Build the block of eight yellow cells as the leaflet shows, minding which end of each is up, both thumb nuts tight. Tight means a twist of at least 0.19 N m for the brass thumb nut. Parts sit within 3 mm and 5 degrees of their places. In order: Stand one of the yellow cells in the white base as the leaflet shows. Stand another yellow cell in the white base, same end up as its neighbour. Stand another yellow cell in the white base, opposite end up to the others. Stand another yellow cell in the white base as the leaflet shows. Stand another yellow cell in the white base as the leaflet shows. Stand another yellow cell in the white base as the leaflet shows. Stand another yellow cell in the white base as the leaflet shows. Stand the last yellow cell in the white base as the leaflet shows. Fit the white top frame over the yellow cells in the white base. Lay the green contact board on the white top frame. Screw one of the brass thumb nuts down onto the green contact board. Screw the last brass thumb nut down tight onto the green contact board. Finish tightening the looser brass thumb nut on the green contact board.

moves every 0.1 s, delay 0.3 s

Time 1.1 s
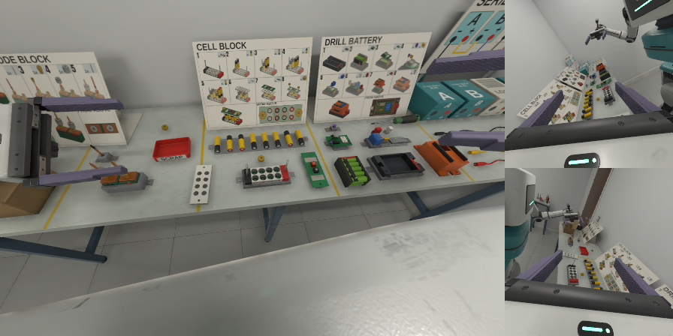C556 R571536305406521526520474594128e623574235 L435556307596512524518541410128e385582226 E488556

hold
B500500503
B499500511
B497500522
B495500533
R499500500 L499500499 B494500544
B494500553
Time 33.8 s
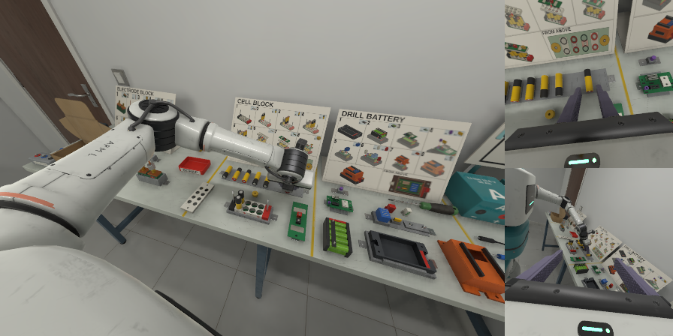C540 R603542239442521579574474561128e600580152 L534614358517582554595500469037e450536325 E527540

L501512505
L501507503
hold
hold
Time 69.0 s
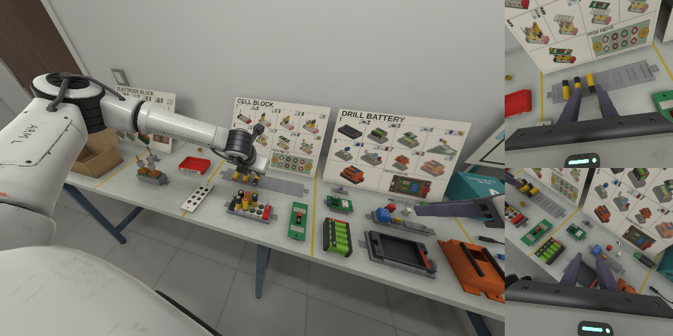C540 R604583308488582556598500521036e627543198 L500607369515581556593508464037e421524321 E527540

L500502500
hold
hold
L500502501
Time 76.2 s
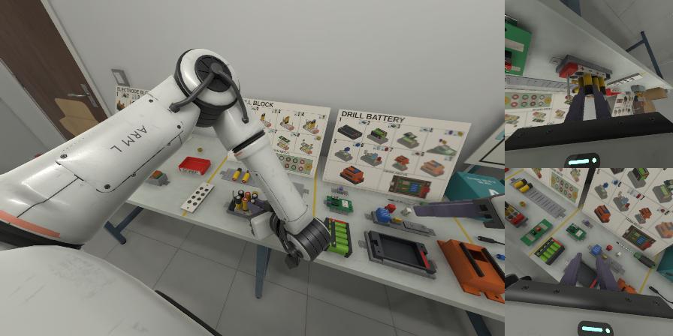C540 R604583308488582556598500521036e627543198 L499610334463557573411500455020e481516312 E527540

L500500500500500500510
L500500500500500500505
hold
hold
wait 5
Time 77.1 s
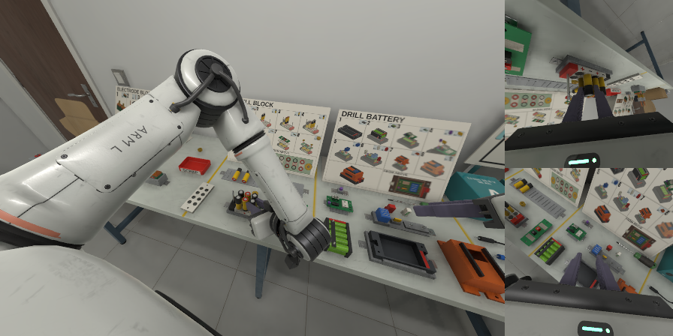C540 R604583308488582556598500521036e627543198 L499610334463557573411500455025e481516312 E527540

L501494499
L502486497
L503476494
L503469493
L503472494501498496500
L502481496503496491500
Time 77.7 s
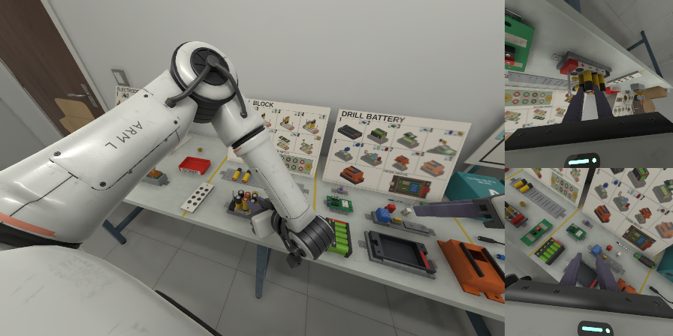C540 R604583308488582556598500521036e627543198 L500604332463557573411501455025e480512311 E527540

L501491499505493485500
L501497503506490478500
L499500510507487472500
L496500518507485469503
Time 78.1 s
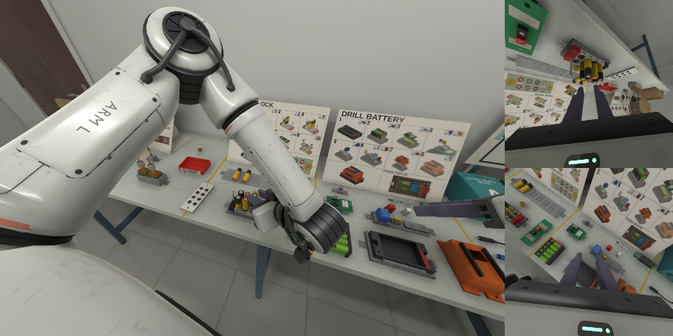C540 R604583308488582556598500521036e627543198 L501595331467559574415514450025e476506311 E527540

L493499525506484468500
L491498530505483467505
L490498532503482467500
L491498532501482468500
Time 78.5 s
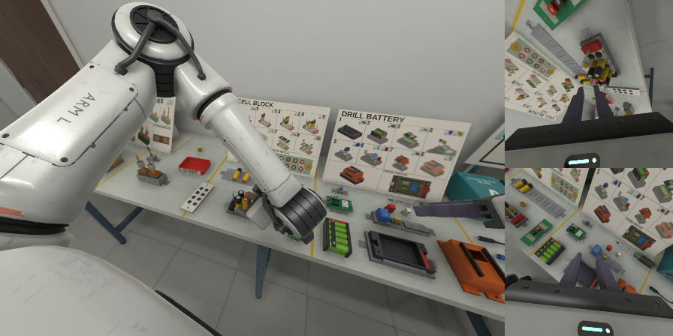C540 R604583308488582556598500521036e627543198 L500595336477564574438549439025e467505314 E527540

L491498532500482469500
L490498533499481469504
L489498533498480470500
L490498532497480470500
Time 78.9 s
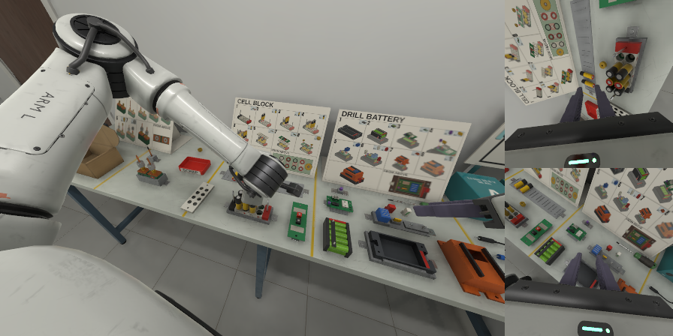C540 R604583308488582556598500521036e627543198 L496594352492570571493571429030e439508320 E527540

L491498530496479471500
L491499527494479472500
L494505521493479473500
L496512514492478474503
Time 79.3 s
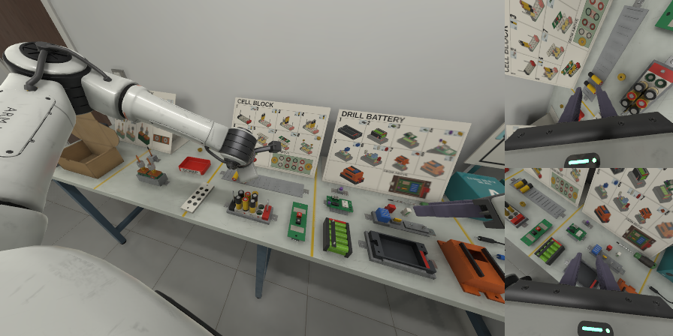C540 R604583308488582556598500521036e627543198 L492593364502574567540561431034e423514319 E527540

L499522506492478476500
L501530501492479478500e494517500
L502534499492482482500e497516501
L501532499494487487500e500515502
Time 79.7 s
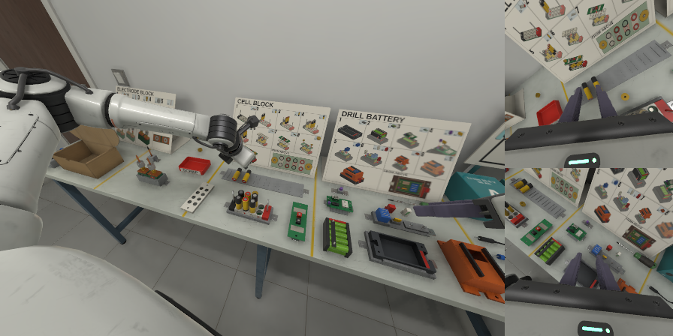C540 R604583308488582556598500521036e627543198 L489598373512579559583524450034e410524317 E527540

L500523499496492492500
L500514499498496496500
L500506499499498498500
hold
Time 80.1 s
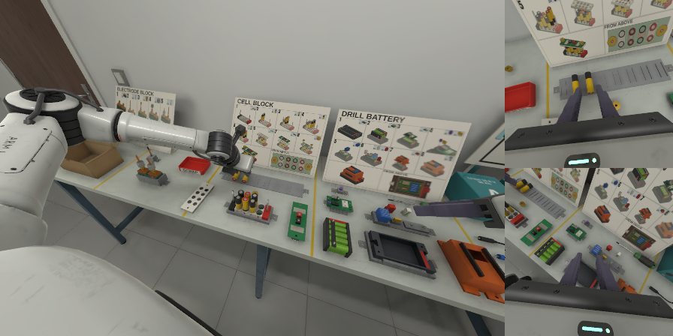C540 R604584308488582556598500521036e627543198 L490612372517582555595502467037e410530318 E527540

L500500500
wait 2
L501502501
L501505502
L502510504
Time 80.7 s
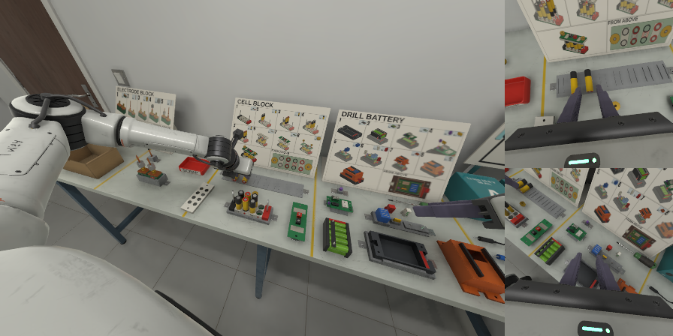C540 R604584308488582556598500521036e627543198 L490613372518582554595500469037e410531318 E527540

L502515506
L502517507
L502516506
L502511505
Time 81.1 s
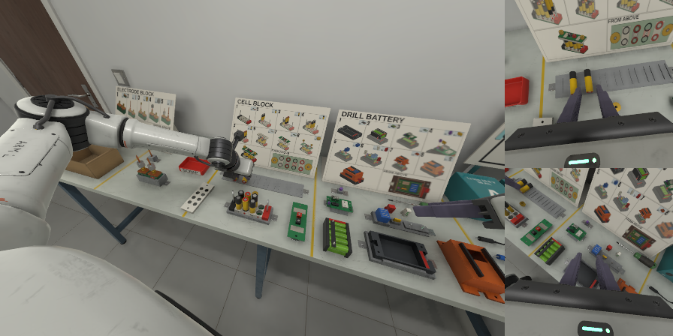C540 R604584308488582556598500521036e627543198 L490616373518582554595500469037e412533319 E527540

L501506503
L501503501
hold
hold
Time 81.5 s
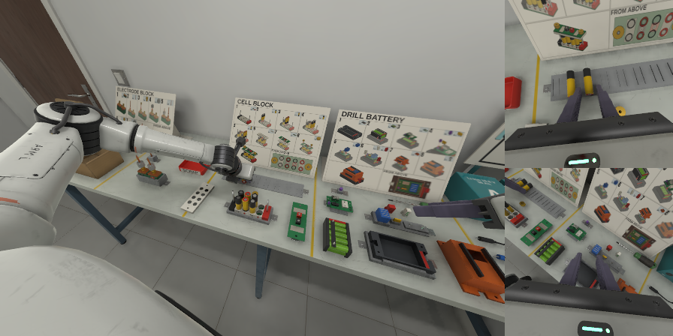C540 R604584308488582556598500521036e627543198 L491622376518582554595500469037e414535320 E527540

L500500500500500500463
hold
hold
hold
hold
